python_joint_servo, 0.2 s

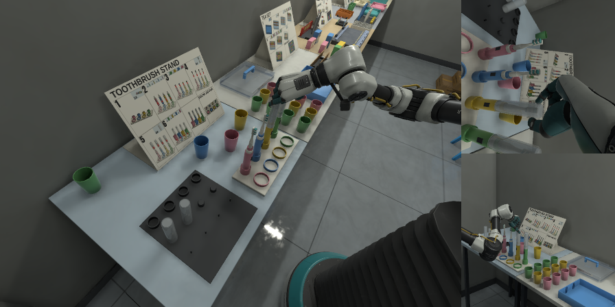R joints 12 60 117 40 -69 -15, 503 -470 226, 27 -50 -82, 88 47 1, 17, tips 14 25 125, 15 69 125, 6 45 63, -10 43 56, -22 42 50. Torso joints 341. Base. Camera 656 128 643, -2 -65 -76, -100 -6 8
arm.servo_j([0.203, 1.055, 2.038, 0.701, -1.212, -0.265])
arm.gripper.move(0.017)
arm.move_thumb(0.014, 0.025, 0.125)
arm.move_index(0.015, 0.069, 0.125)
arm.move_middle(0.006, 0.045, 0.063)
arm.move_ring(-0.010, 0.043, 0.056)
arm.move_little(-0.022, 0.042, 0.050)
torso.move(0.341)
base.move(0.000, 0.000, 0.000)

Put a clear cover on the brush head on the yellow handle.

arm.gripper.move(0.025)
arm.move_thumb(0.015, 0.018, 0.125)
arm.move_index(0.015, 0.075, 0.125)
arm.move_middle(0.006, 0.044, 0.068)
arm.move_ring(-0.010, 0.042, 0.058)
arm.move_little(-0.022, 0.042, 0.053)
